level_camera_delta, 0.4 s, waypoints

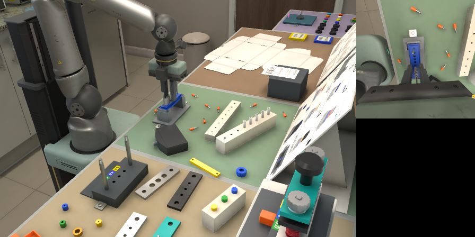R -58 549 996, 0 100 0, 88 0 -48, 18. Camera 623, -3 54 84, 100 6 0

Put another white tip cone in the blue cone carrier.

R502479499
